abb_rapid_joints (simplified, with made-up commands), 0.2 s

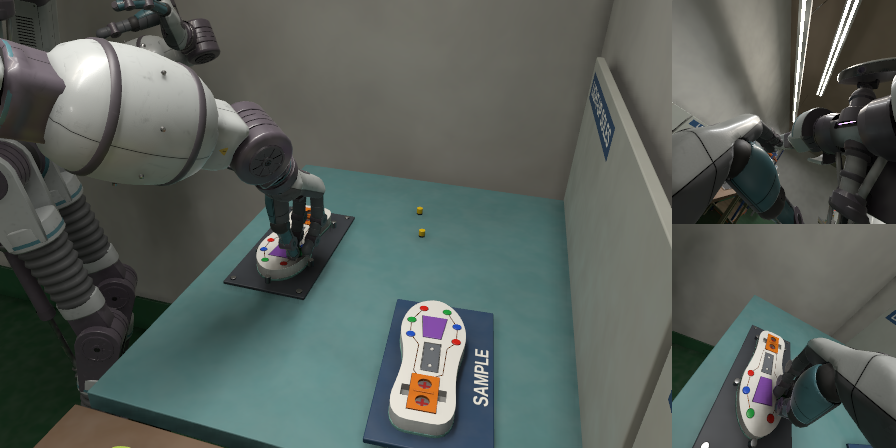R joints 21 80 -45 112 86 -31 -28, 475 -390 50, 2 1 -100, 67 74 2, 0, tips 21 47 153, 34 67 154, 8 68 154. L joints -8 13 -6 133 127 -93 0, 163 39 345, -87 -49 1, -40 72 -57, 119, tips 21 13 152, 30 -130 154, 6 -130 154. Torso joints 568. Base. Camera 395 -1182 525, 16 86 -48, 99 -17 1
T_ROB_R: MoveAbsJ [20.6,79.8,-44.9,112.4,85.9,-30.5,-28.3], v10, fine, tool0;
T_ROB_R: g_MoveTo 0.1;
T_ROB_R: Set_thumb [21.5,46.9,152.8];
T_ROB_R: Set_index [34.1,67.1,154.5];
T_ROB_R: Set_middle [8.4,67.8,154.1];
T_ROB_L: MoveAbsJ [-8.5,13.3,-6.0,133.3,126.7,-93.0,0.3], v10, fine, tool0;
T_ROB_L: g_MoveTo 119.0;
T_ROB_L: Set_thumb [21.4,13.5,151.9];
T_ROB_L: Set_index [29.9,-129.6,153.6];
T_ROB_L: Set_middle [5.8,-130.1,154.5];
Set_torso [568.4];
Set_base [0.0,0.0,0.0];

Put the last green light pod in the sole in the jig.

T_ROB_R: g_MoveTo 9.1;
T_ROB_R: Set_thumb [21.5,40.9,152.8];
T_ROB_R: Set_index [34.1,74.1,154.5];
T_ROB_R: Set_middle [9.4,74.8,154.1];
Set_base [-0.1,0.0,0.0];
